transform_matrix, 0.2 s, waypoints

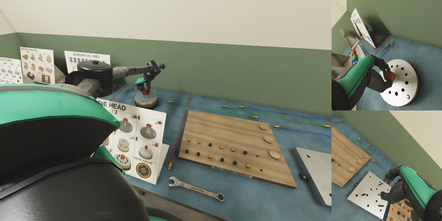R 602 -302 306, 1 0 -100, 87 50 1, 31, tips 15 23 124, 24 70 125, 6 70 125, -10 40 66, -21 39 60. L 490 653 102, 0 2 -100, 12 -99 -2, 26, tips 15 -27 124, 24 -68 126, 6 -68 125, -10 -40 61, -21 -39 56. Base. Head 43 40. Camera 72 58 557, 54 52 -66, 69 -73 -2
right matrix: -0.496 0.868 0.010 0.602 0.868 0.496 0.000 -0.302 -0.005 0.009 -1.000 0.306; gripper: 0.031; thumb: 0.015 0.023 0.124; index: 0.024 0.070 0.125; middle: 0.006 0.070 0.125; ring: -0.010 0.040 0.066; little: -0.021 0.039 0.060
left matrix: 0.993 0.116 -0.002 0.490 0.116 -0.993 0.017 0.653 0.000 -0.018 -1.000 0.102; gripper: 0.026; thumb: 0.015 -0.027 0.124; index: 0.024 -0.068 0.126; middle: 0.006 -0.068 0.125; ring: -0.010 -0.040 0.061; little: -0.021 -0.039 0.056
base: 0.000 0.000 0.000
head: 0.758 0.705

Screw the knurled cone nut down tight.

right matrix: -0.496 0.868 0.011 0.602 0.868 0.496 0.000 -0.301 -0.005 0.009 -1.000 0.307
left matrix: 0.941 -0.338 0.000 0.490 -0.338 -0.941 0.007 0.654 -0.003 -0.006 -1.000 0.103; gripper: 0.011; thumb: 0.017 -0.048 0.118; index: 0.022 -0.056 0.123; middle: 0.006 -0.059 0.122; ring: -0.010 -0.040 0.058; little: -0.021 -0.039 0.054
base: 0.000 0.000 -0.001
